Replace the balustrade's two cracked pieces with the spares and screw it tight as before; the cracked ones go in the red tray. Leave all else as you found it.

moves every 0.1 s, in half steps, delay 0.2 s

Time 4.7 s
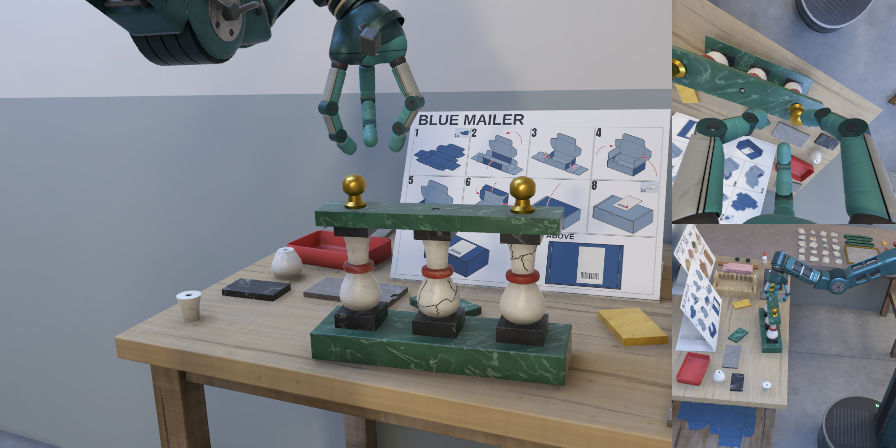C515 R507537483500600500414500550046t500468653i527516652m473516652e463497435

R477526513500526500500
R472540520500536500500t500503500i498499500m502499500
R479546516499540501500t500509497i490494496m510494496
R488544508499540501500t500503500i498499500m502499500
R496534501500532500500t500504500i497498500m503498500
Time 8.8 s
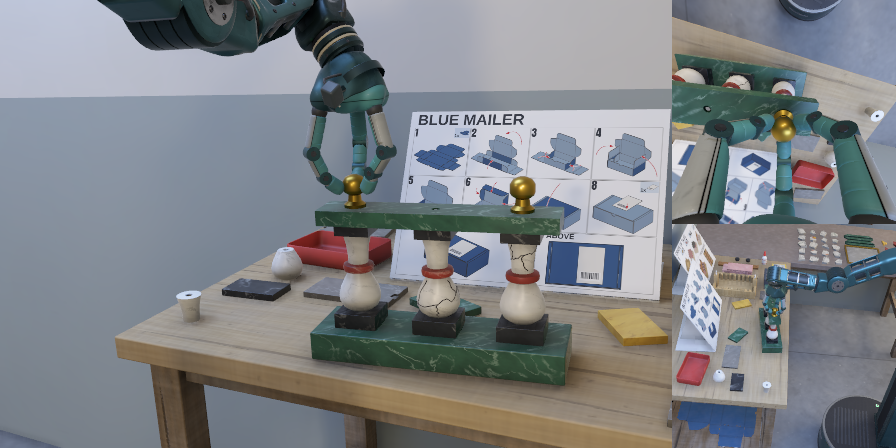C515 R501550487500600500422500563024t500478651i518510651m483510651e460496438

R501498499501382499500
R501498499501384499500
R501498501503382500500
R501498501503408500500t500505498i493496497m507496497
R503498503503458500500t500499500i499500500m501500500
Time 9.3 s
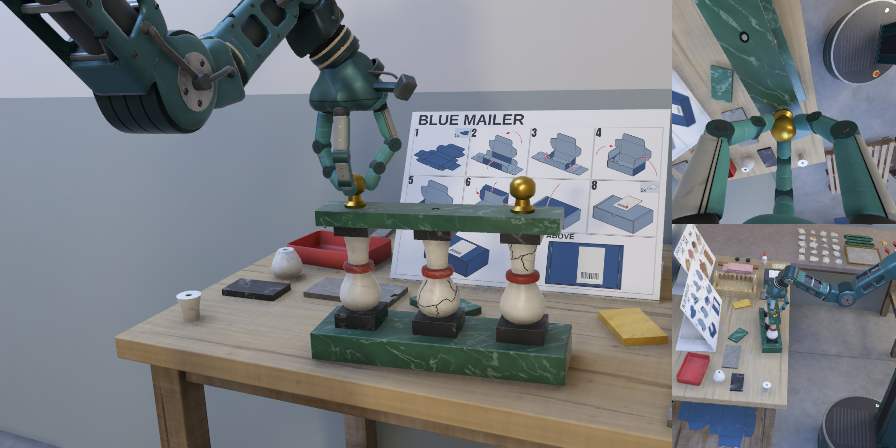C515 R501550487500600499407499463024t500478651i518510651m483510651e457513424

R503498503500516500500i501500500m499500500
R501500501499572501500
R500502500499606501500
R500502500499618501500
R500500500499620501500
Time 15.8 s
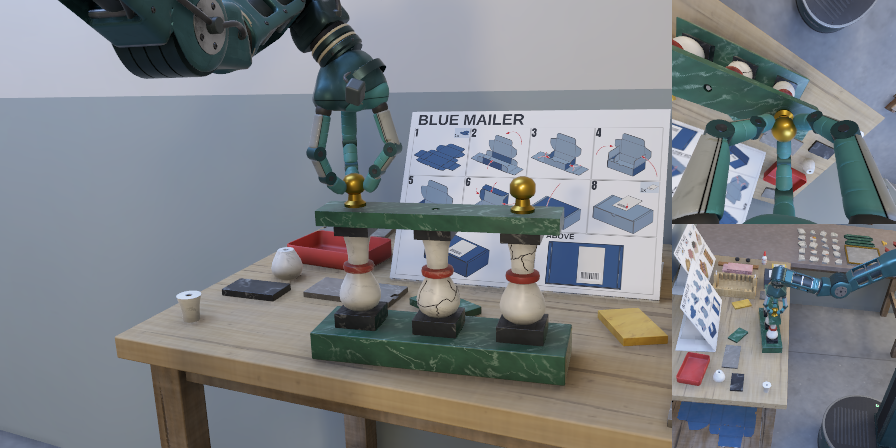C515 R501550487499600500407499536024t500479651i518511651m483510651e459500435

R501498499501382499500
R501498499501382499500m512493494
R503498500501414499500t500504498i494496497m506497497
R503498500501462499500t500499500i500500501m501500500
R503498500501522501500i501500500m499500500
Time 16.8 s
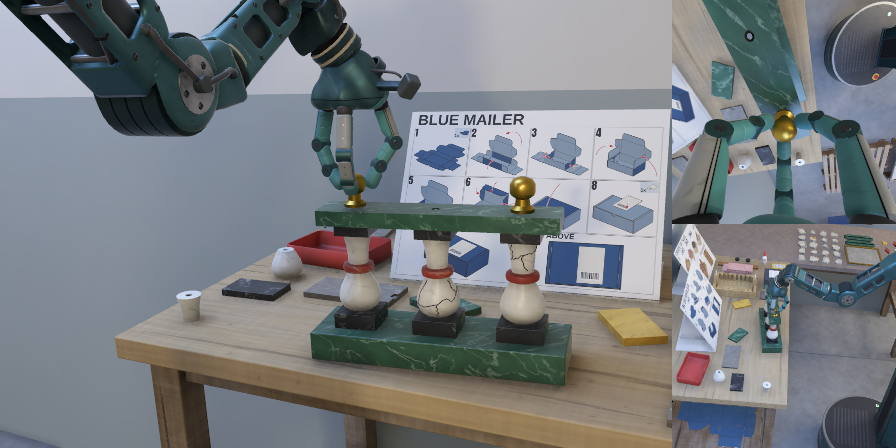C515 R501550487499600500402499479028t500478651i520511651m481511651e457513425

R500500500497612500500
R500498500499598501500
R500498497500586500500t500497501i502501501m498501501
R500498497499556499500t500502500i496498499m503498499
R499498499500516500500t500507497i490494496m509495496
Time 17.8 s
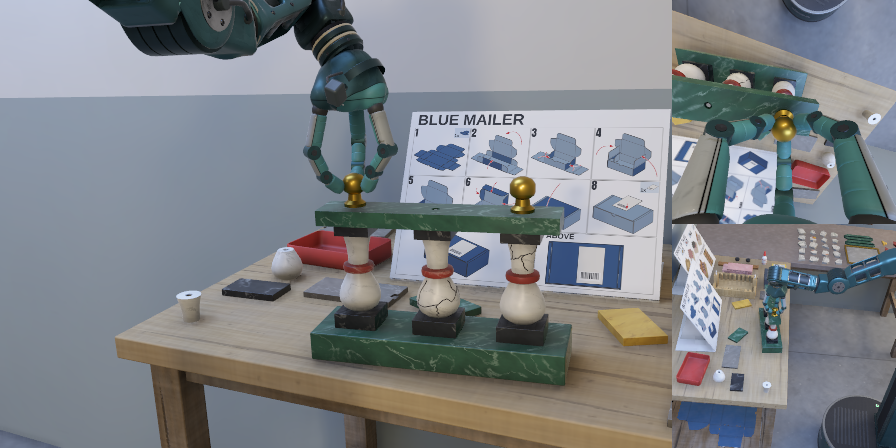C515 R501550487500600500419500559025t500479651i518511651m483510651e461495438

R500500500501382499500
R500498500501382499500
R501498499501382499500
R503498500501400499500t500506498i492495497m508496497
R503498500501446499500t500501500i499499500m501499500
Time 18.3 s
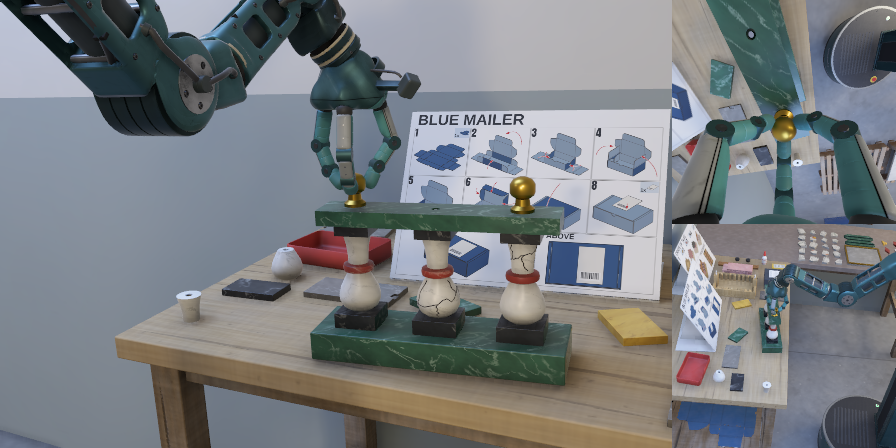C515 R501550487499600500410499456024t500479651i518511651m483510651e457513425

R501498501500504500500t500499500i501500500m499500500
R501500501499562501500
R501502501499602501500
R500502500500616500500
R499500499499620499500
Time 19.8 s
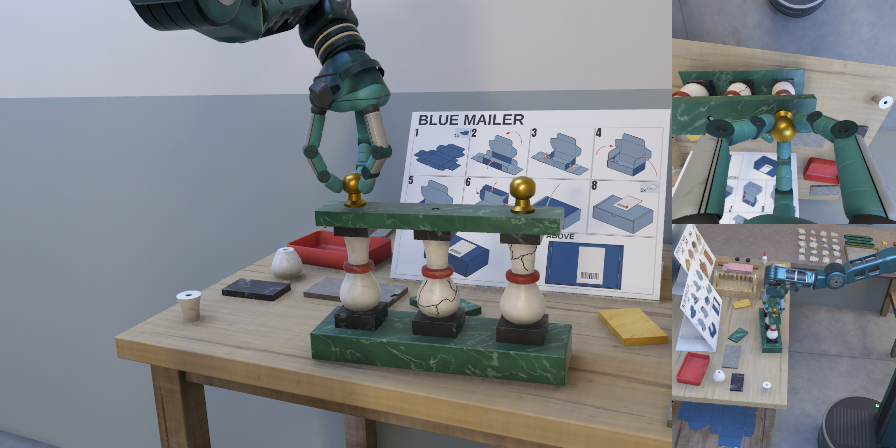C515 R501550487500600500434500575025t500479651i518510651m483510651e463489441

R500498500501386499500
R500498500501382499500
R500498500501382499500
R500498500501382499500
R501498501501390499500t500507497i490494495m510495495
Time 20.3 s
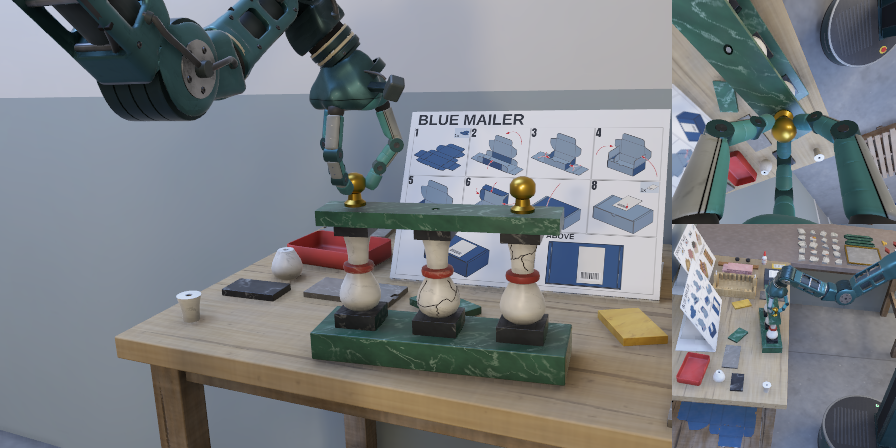C515 R501550487499600500401499483024t500479651i518510651m483510651e457509428

R501498501501432499500t500502499i497498498m503498498
R501498501501486499500t500499500i501500500m499500500
R501498501500546500500
R500500500499594501500
R499502499499614501500
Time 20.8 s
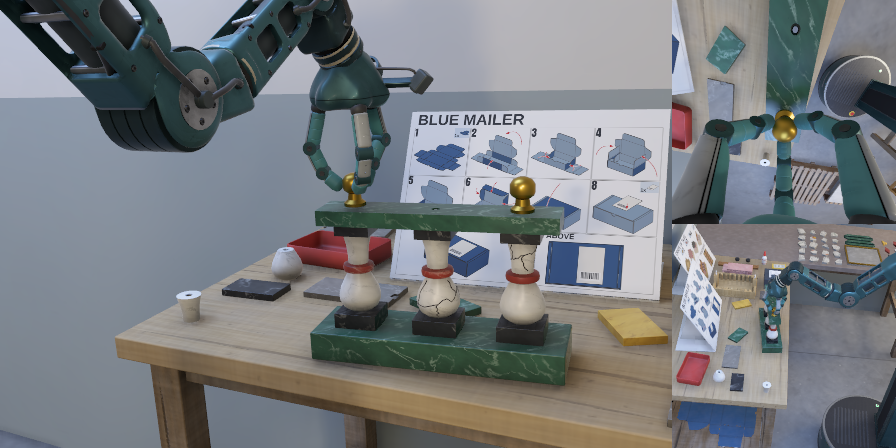C515 R501550487500600500429500430027t500478651i519511651m482511651e458515420

R500502500499620501500
R500500500497620500500
R500500497497618500500t500501500
R500500497497608500500i498499499
R500500497497596500500
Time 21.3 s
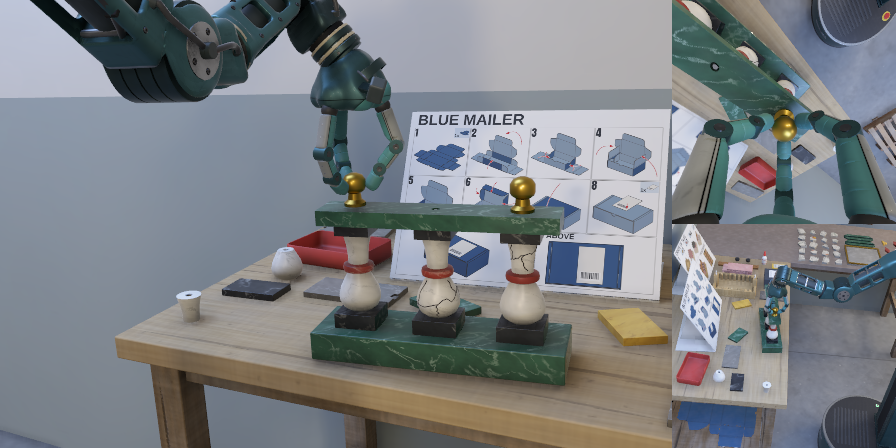C515 R501550487499600501405499531028t500477651i520512651m481511651e458506431

R499498499497576500500t500502499i498499499
R499498499497540500500i498499499
Ri498499499
R499498499500502500500i498499500
hold
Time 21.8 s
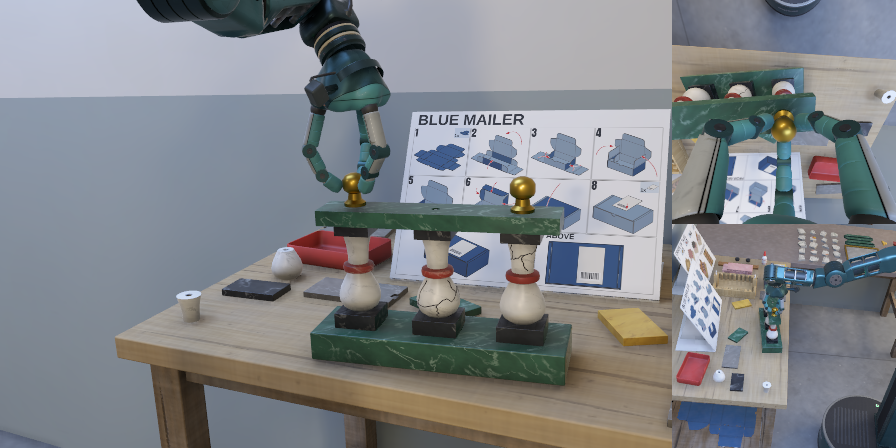C515 R501550487500600500443500582027t500478651i519511651m481511651e463487441

Ri498499500
Rt500501500m503498499
Rt500505498i493496497m509495496
R500500500500486500500t500510497i487493494m515491493
R500500500500452500500t500510496
R500500500500422500500t500510496i487492493
R500500500501402499500
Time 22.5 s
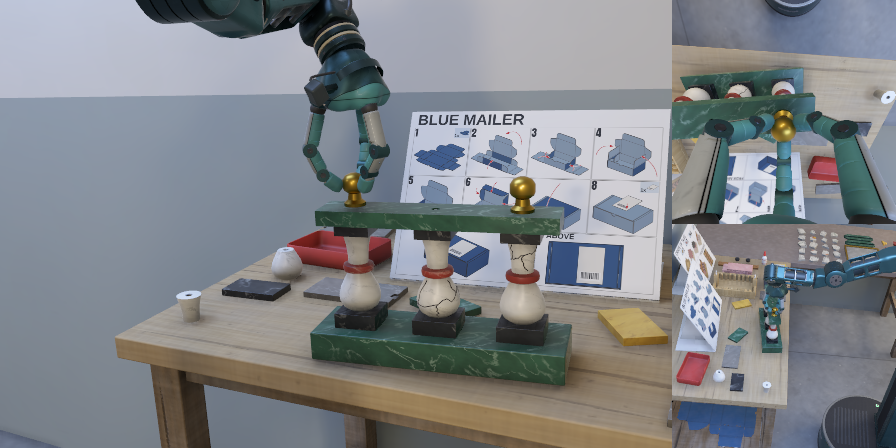C515 R501550487500600500440500580025t500478651i518510651m482510651e463488441

R500500500501390499500
R500500500501384499500
R503498500501382499500
R501498501501380499500
R501498501501384499500t500509496i488493494m512493494
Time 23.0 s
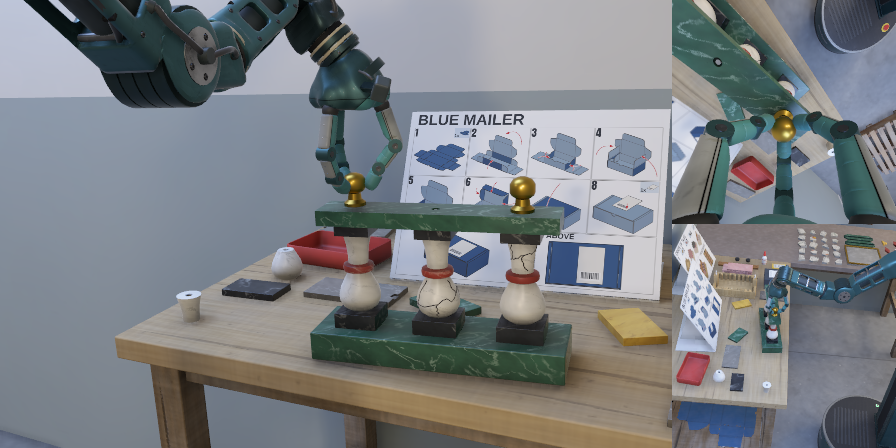C515 R501550487499600500400499502024t500479651i518510651m483510651e457508429

R501498501501418499500t500504499i495497498m506497498
Rt500499500i501500500m499500500
R501500501500528500500
R501500501499582501500
R500502500499610501500
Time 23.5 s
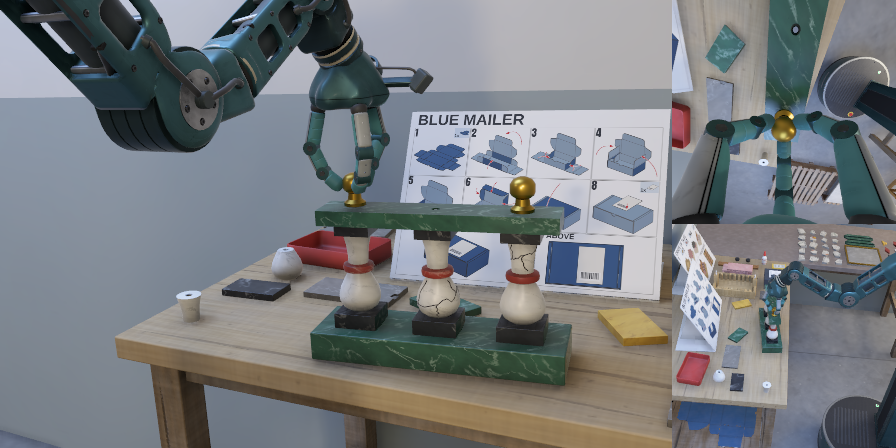C515 R501550487500600500430500429025t500478651i518511651m482510652e458516420

R500500500499618501500
R500500500499620501500
R501500499497620500500
R501500499496610498500i498499499
R499498499497600500500
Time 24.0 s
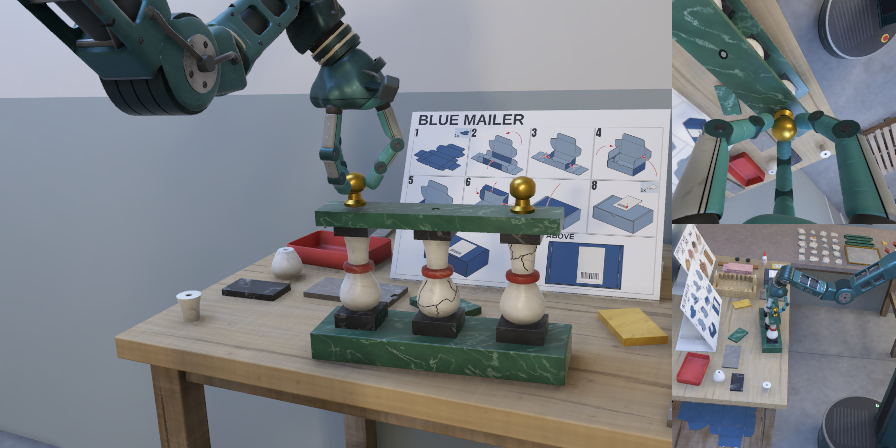C515 R501550487499600501401499514028t500477651i520512651m481511652e458507430

R499498499497586500500t500497501i502501501m500500501
R500498497497552500500t500502499i496498499m504498498
R500498497500514500500t500508497i491495496m510494495
R499500499500466500500t500510496i487493494m513493493
R500500500500428500500t500506498i491495496m509495496
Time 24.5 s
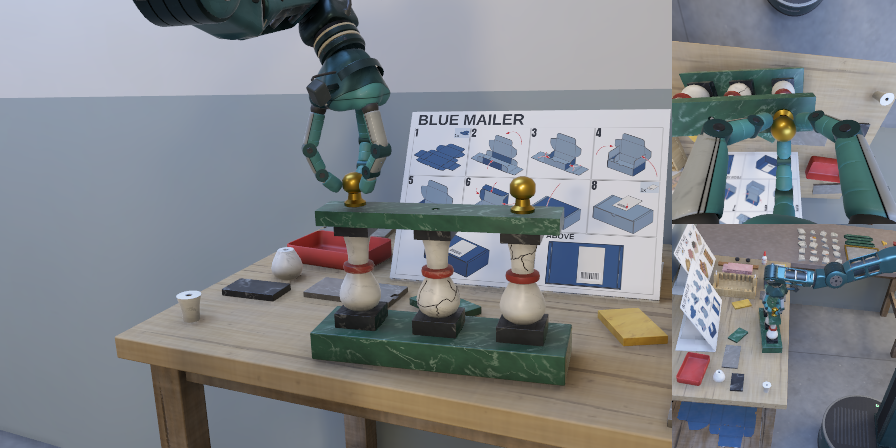C515 R501550487500600500441500580029t500476652i520512651m481511652e463487441

R500498500500406500500
R500498500501392499500t500507498i490494496m510494496
R501500499501384499500t500509497i488493494m512493494
R501498499501382499500t500510496i486492493m513493493
R501498499501384499500
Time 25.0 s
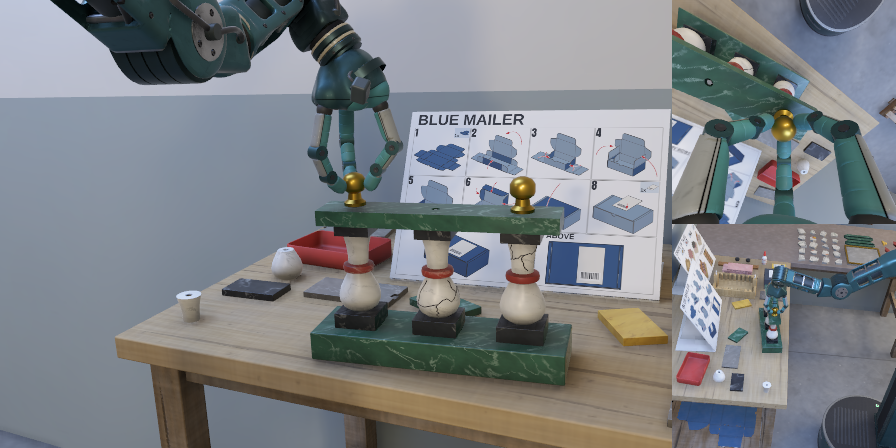C515 R501550487499600500404499530025t500478651i519511651m483510651e458504433

R501498499501382499500
R503498500501404499500t500505498i492496497m507496497
R503498500501452499500t500501500i499500500m501500500
R503498500500510500500t500499500i501500500m499500500
R503500500499568501500t500499500
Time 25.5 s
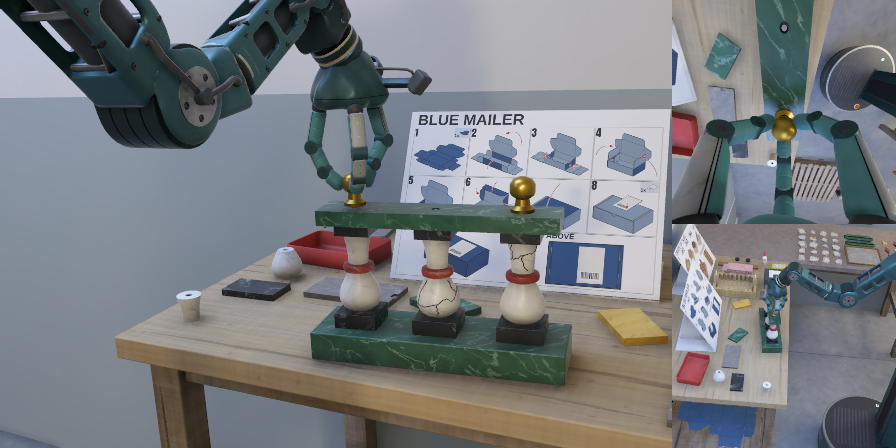C515 R501550487500600499427500432025t500479651i519511651m483510651e458515421

R500502500499604501500
R499502501500616500500
R500500500500618500500
R500500500499618501500
R500500500497612500500
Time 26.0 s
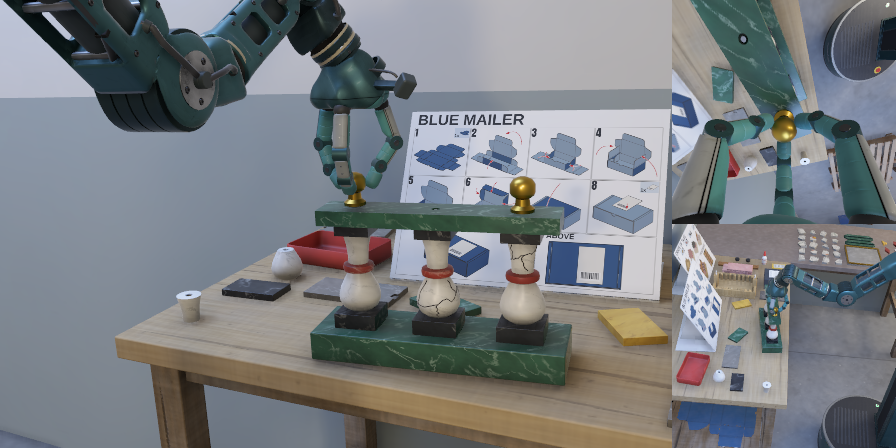C515 R501550487499600500401499486028t500477651i520512651m481511652e457511427

R500498500497600500500m502499499
R500498500499590501500t500498501i501501501m499501501
R501498499500562500500t500499500i500500501m501500500
R500498497499526499500t500505499i494496498m506496498
R499500499500478500500t500511496i487492494m513492494
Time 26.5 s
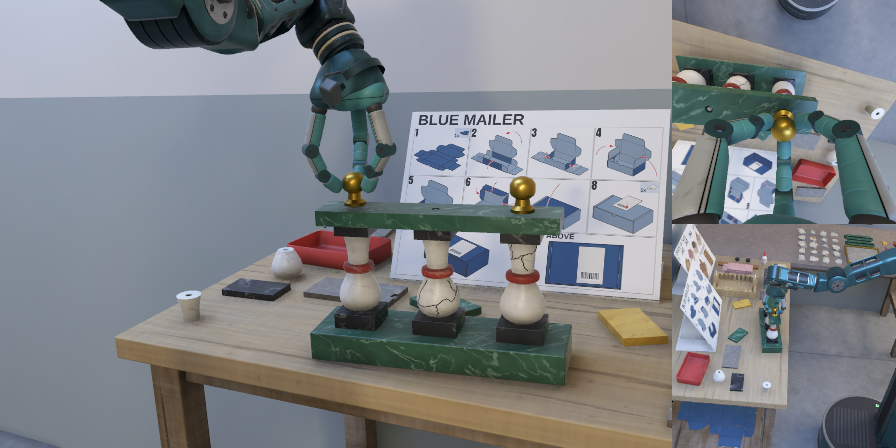C515 R501550487500600500435499576029t500476652i520512652m481511652e462491440

R499500501500436500500t500512495i485491492m515491492
R500500500500412500500t500508497i488493494m512493494
R500500500500396500500t500509496i487493493m513493493
R500500500501384499500i486492493m514492493
R500500500501382499500t500510496
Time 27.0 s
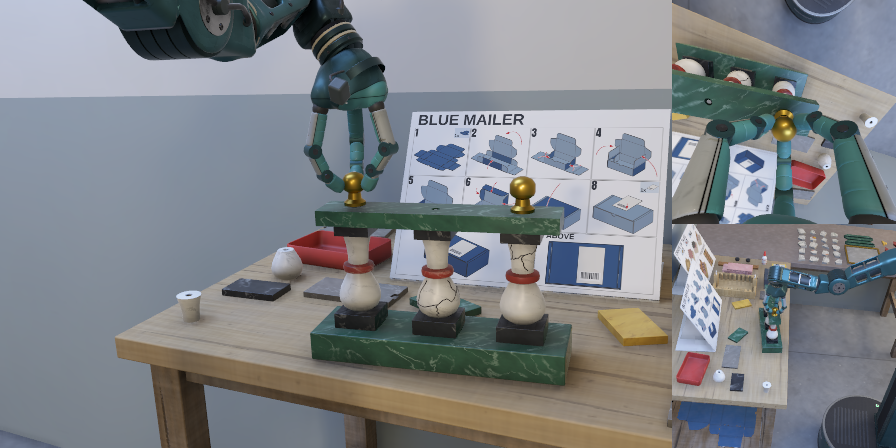C515 R501549487500600500416500555024t500479651i518511651m483510651e460498436

R501500499501382499500
R501500499501382499500
R503498500501394499500t500507497i490494495m510494495
R503498500501436499500t500502499i497498499m503498499
R503498500500490500500t500499500i501500500m499500500
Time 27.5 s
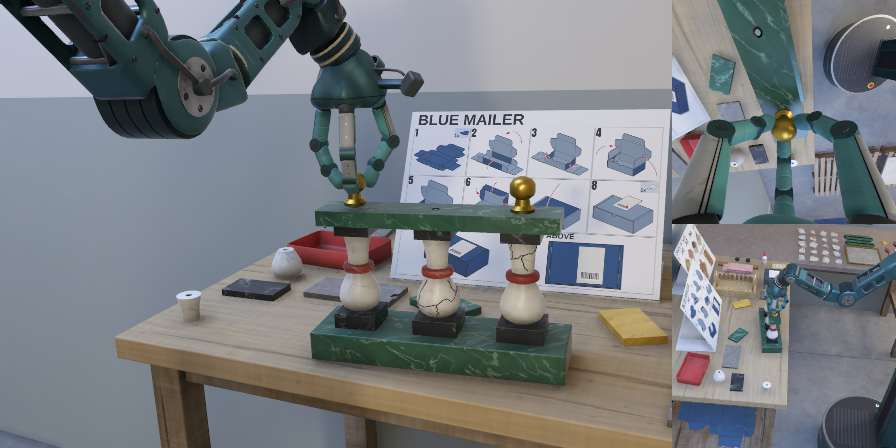C515 R501549487500600500413500450024t500479651i518511651m483510651e457514423

R503500500499552501500t500498500i501501500
R501502501499596501500t500499500
R499502501500614500500
R500500500500618500500
R500500500499620501500t500501500
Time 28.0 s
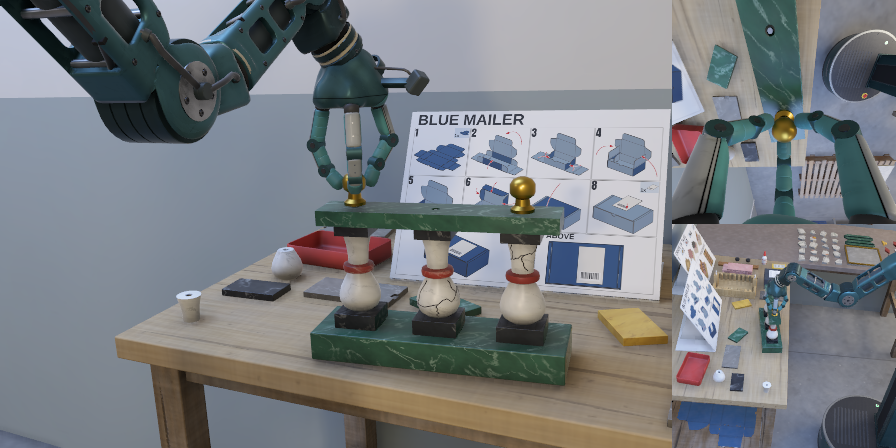C515 R501549487499600500409499458028t500477651i520512652m481511652e457513424

R500500500497616500500
R499498499497604500500
R499498499497592500500
R500498497499572501500t500498501i500500501m499501501
R500498497500538500500t500503499i495497498m505497498
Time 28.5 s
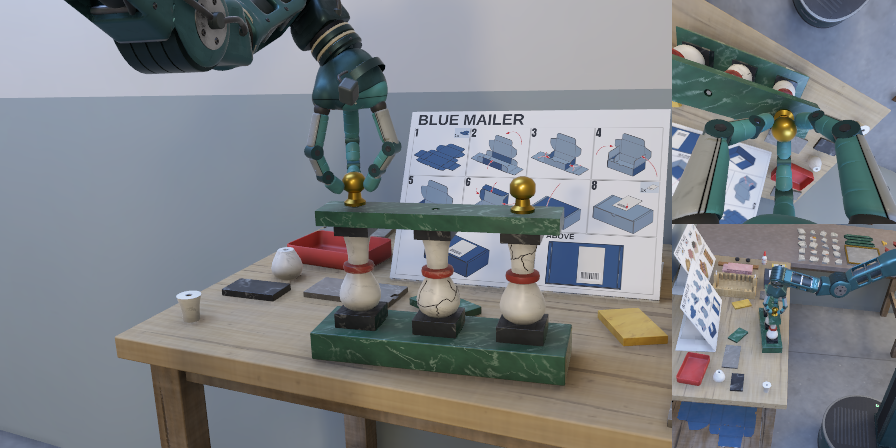C515 R501550487500600501420500560028t500477652i520512652m481511652e460497437

R500500500500494500500t500508497i489494495m511494495
R500500500500448500500t500511496i486492493m514492493
R500500500500418500500t500507497i490494495m511494495
R500498500500400500500t500507497i489494495m511494495
R500498500501388499500t500509497i487493494m513493494
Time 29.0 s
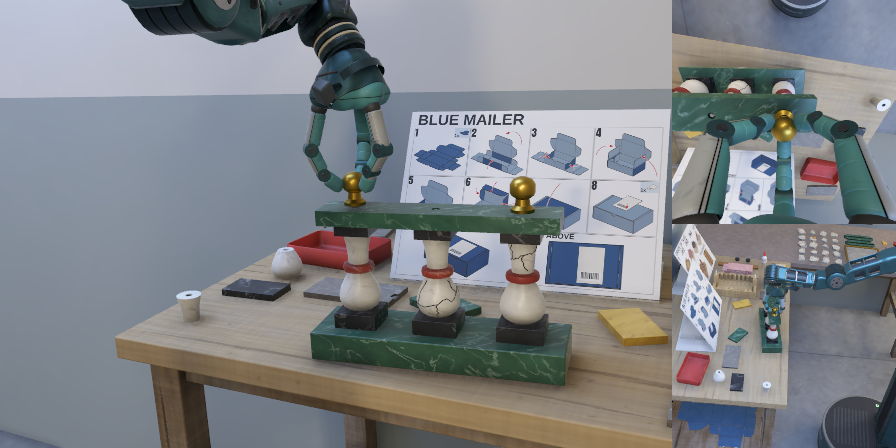C515 R501550487500600500430500572025t500479651i519511651m483510651e462493439

R500498500501382499500t500510496i486492493m514492493
R500498500501382499500
R500498500501382499500
R501498499501386499500
R503498500501422499500
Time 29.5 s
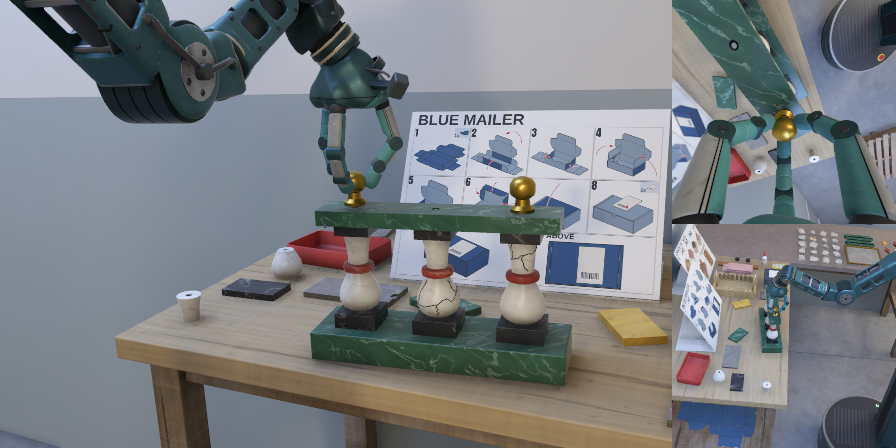C515 R501549487499600500403499477024t500479651i519511651m483510651e457511426

R503498500501468499500
hold
hold
Rt500508496i488493494m512494494
R503498500500512500500t500503499i495497498m505497498
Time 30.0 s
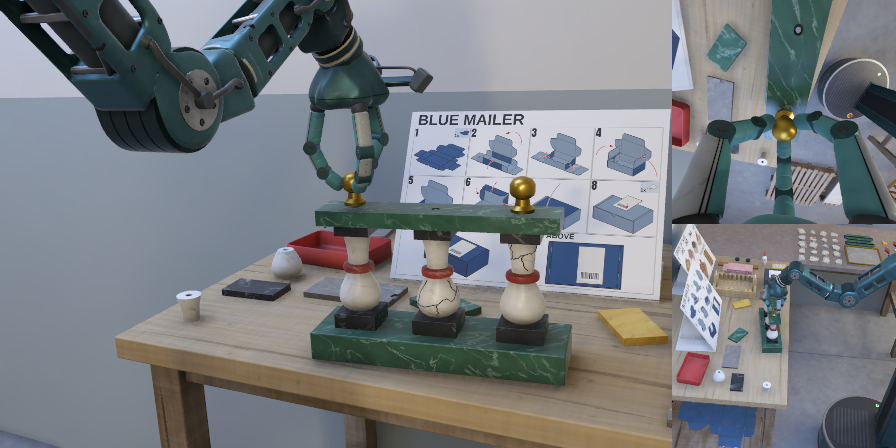C515 R501550487500600500431500427024t500479651i519511651m483510652e458516420

R503498500499552501500t500499500i501500500m499500500
R503500500499594501500t500499500
R500500500499614501500t500499500i501501500m499500500
R500500500499618501500t500499500
R500500500497618500500
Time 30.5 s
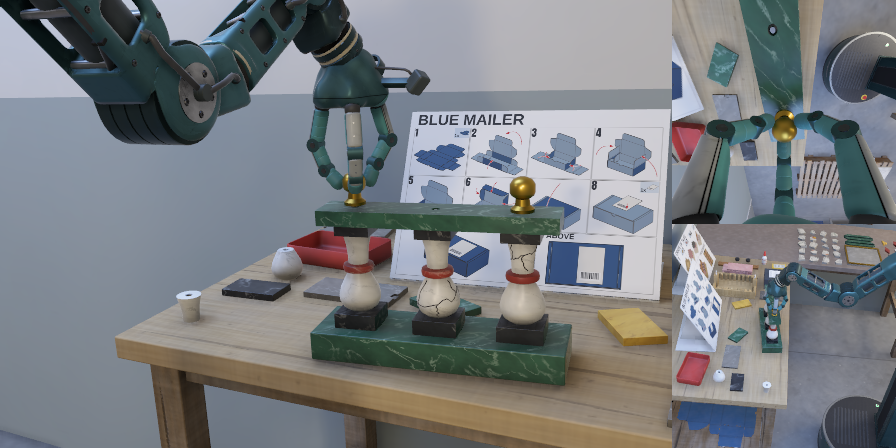C515 R501549487499600500410500456028t500478652i520511652m481511652e457513423

R499500499497618500500
R499500499497606500500
R501500499497594500500
R501498499497576500500t500499501i498499501
R499498499499542501500t500502499i496498499m505497498
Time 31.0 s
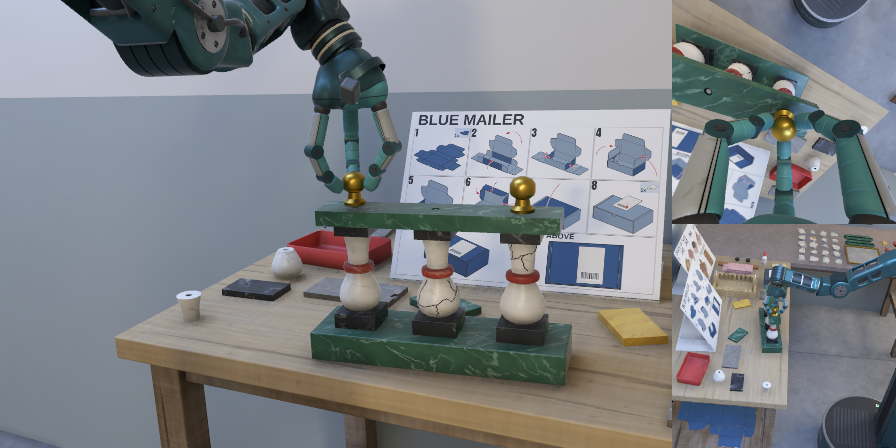C515 R501549487500600501419499558029t500477652i521512652m481511652e460498437

R499500499500498500500t500508497i490494495m511494495
R500500500500452500500t500511495i487493493m514492493
R500500500500420500500
R500498500500402500500i488493494
R499498499501390499500t500510496i486492493m514492493
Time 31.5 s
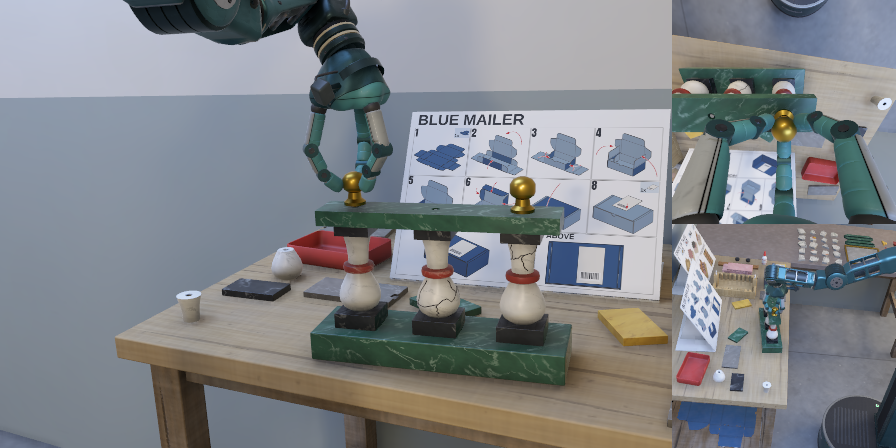C515 R501549487500600500437500578025t500478651i519511651m483510651e462492439

R500498500501382499500
R501498499501382499500
R501498499501382499500
R501498499501384499500t500509497i487493494m513493494
R503498500501418499500t500504499i494497498m506497498
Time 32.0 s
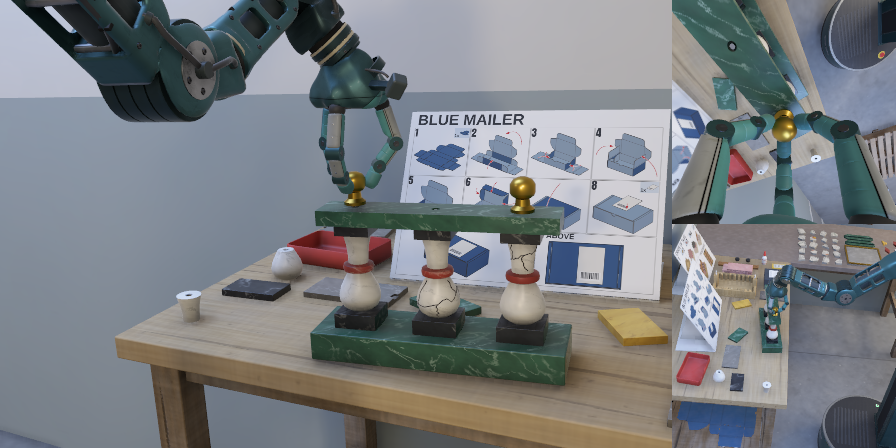C515 R501549487499600500402499479024t500479651i519511651m483510651e457511426

Rt500499500i501500500m500500499
R503498500501528501500m499500500
R503500500499582501500t500499499
R500502500499610501500
R500502500499618501500
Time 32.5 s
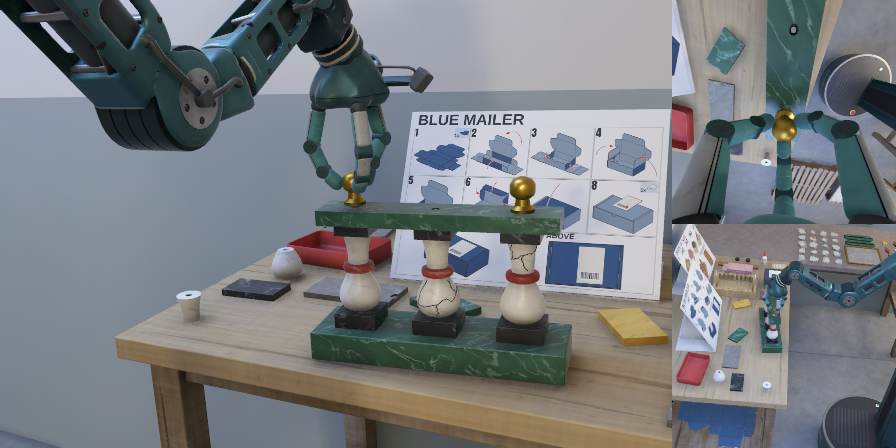C515 R501549487500600500424500435028t500478651i520512652m481511652e458515421

R500500500499618501500m502499499
R500498500497618500500
R499500499497610500500
R499500499497598500500t500501500
R500500500497584500500t500496502i501501501m499500501
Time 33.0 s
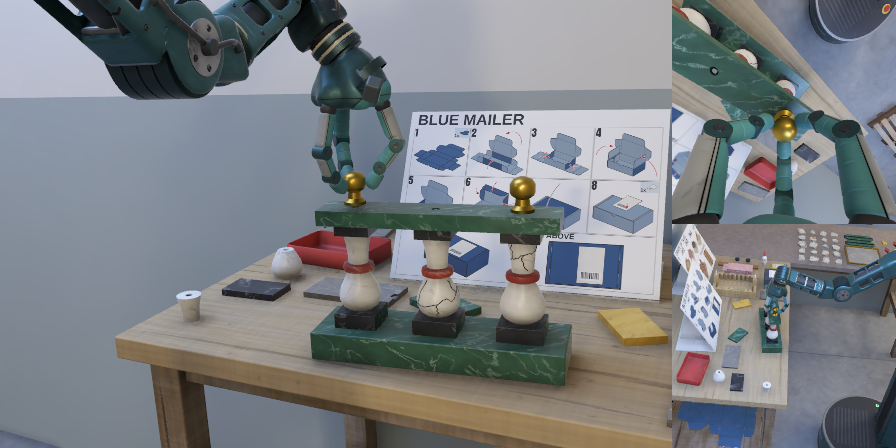C515 R501549487499600501407499536028t500477651i520512652m481511652e458503433

R500498497499552501500t500501500i495497498m505497498
R500498497500512500500t500507497i489494495m511494495
R500500500500464500500t500512495i484491492m516491492
R500498500500428500500
R499498499500406500500m514492493
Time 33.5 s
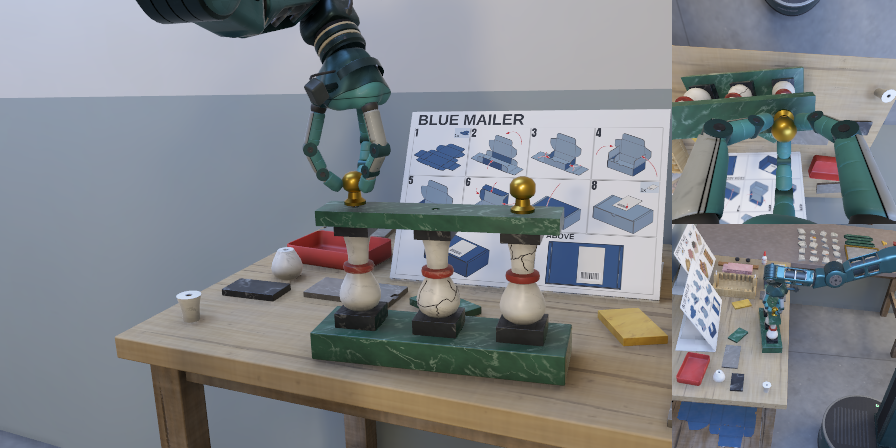C515 R501549487500600500442500582026t500478651i519511651m482510652e463488441

R501498499501394499500
R501498499501384499500
R501498499501382499500
R501498499501382499500
R503498500501382499500
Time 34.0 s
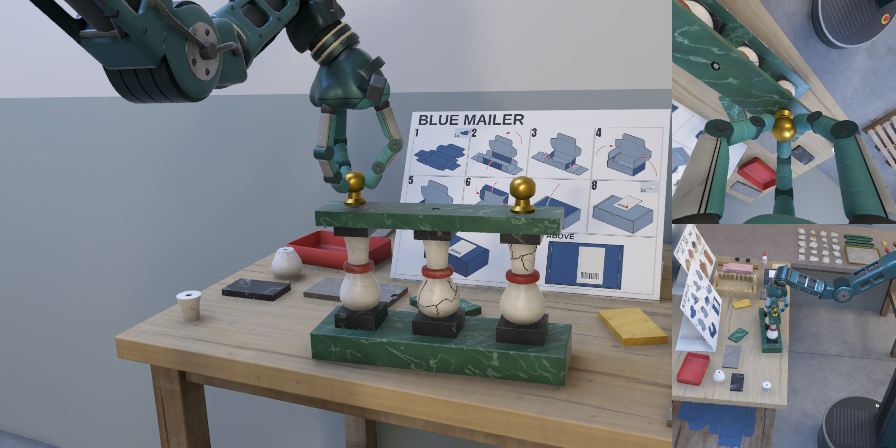C515 R501549487499600500400499508024t500479651i518511651m483510651e457507430

R503496500501406499500t500505498i492495496m508496496
R503496500503452500500t500501500i499500500m501500500
R504498502501508501500t500499500i501500500m499500500
R503498500499566501500
R500500500499604501500
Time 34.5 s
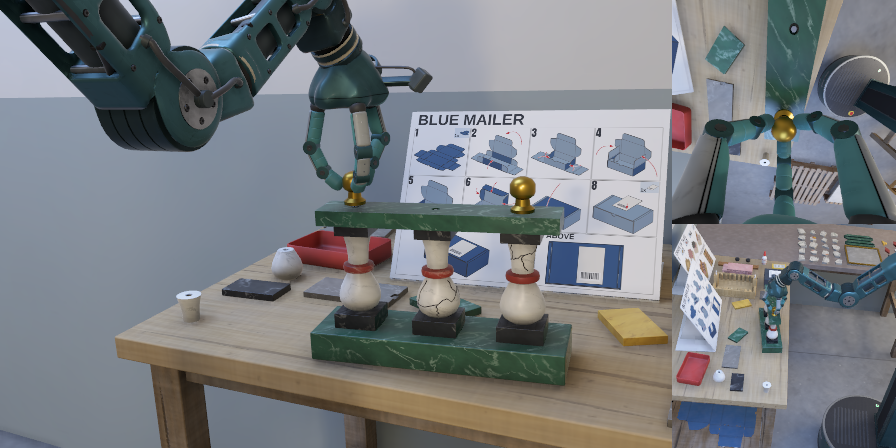C515 R501549487500600500430500429026t500478651i519511651m483510652e458515420

R500502503500616500500
R501502501500618500500m502499499
R500500500499618501500m503499499
R500498500497612500500t500501500
R500498500497600500500
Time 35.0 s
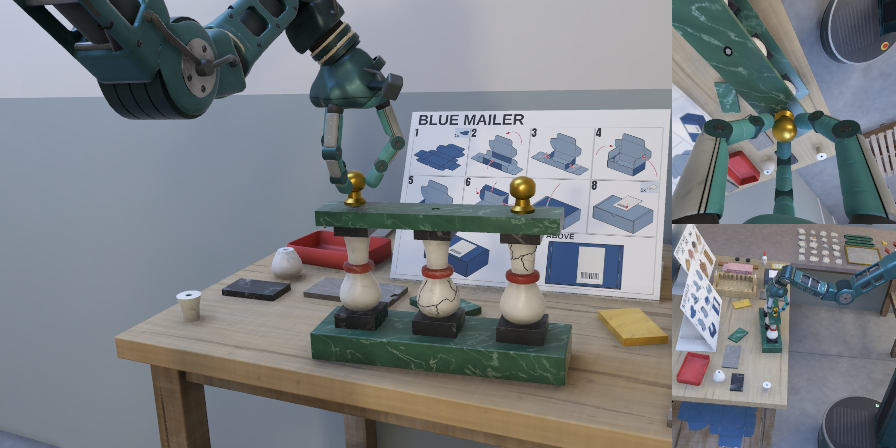C515 R501549487500600501400500508028t500477651i520512651m481511652e457508429

R500500500499590501500t500497502i501501501m500500501
R500500497499564501500t500499500i498499499m502499499
R500498497t500505498i492495497m509495496
R500498500500478500500t500511495i486492493m515491492
R500500500500436500500
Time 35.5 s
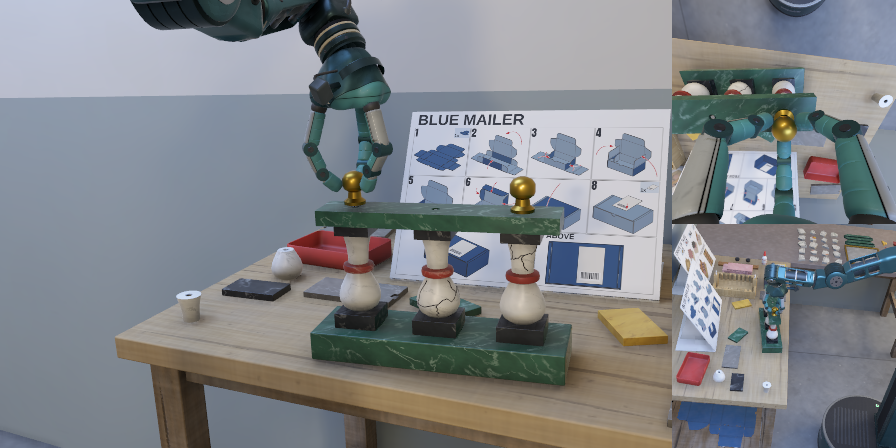C515 R501549487500600500442500581029t500476652i521512652m482511652e463488441

R499498499501412499500t500505499i491495496m509495496
R499498499501396499500t500505498i490494495m510494495
R499498499500386500500t500507498i488493495m512493494
R501498499500384500500t500508497i487492494m513492493
R501498499501382499500t500509496i486492493m514492492
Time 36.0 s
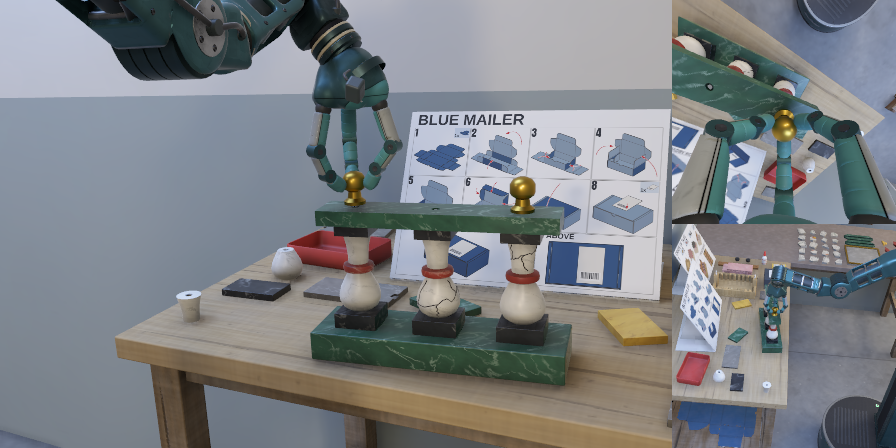C515 R501549487500600500407500536025t500479651i519511651m483510652e458503433

R501498499501382499500
R501498499503394500500t500506498i490494495m510494495
R503498500503436500500t500502500i497498499m503498499
R503498500503490500500t500499500i501500500m499500500
R503500500501552501500t500499500i501501500
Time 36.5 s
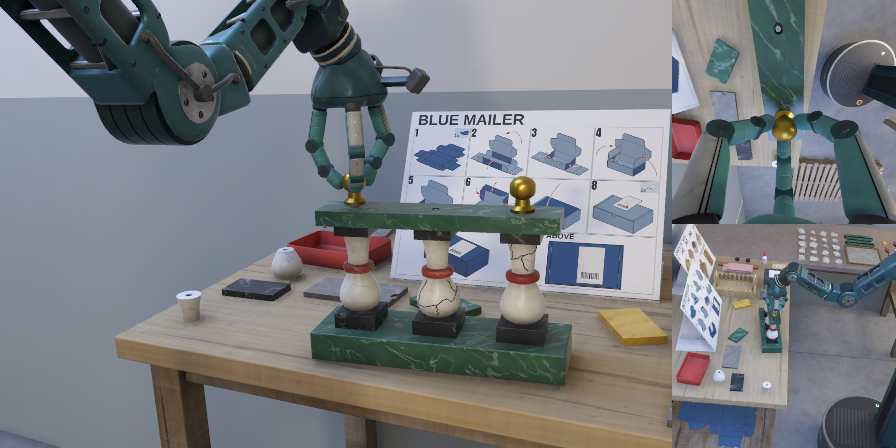C515 R501549487500600499424499435024t500479651i519511651m483510652e458515421

R500500500500596503500
R499500501499614501500m501499499
R501500501499618501500
R500500500497618500500
R500500500499614499500
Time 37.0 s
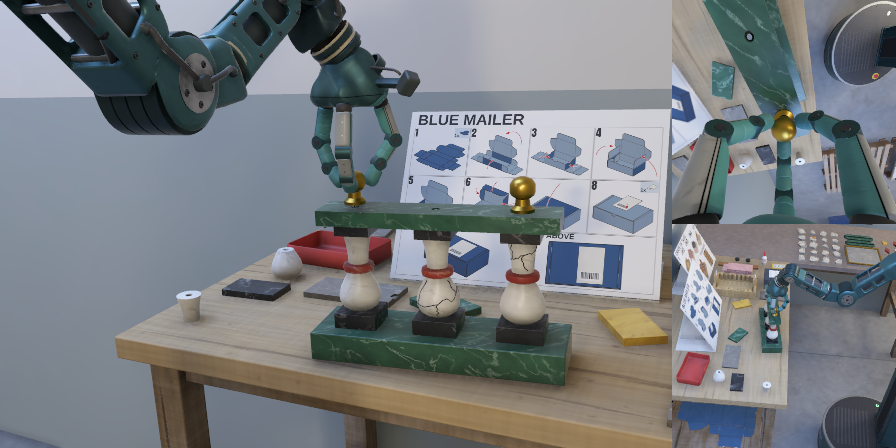C515 R501549487499600500402499480028t500477651i520512651m481511652e457511426

R500500500499604499500
R500500500499592501500m502499499
R500498500500572500500t500500499
R499498499500536500500
hold
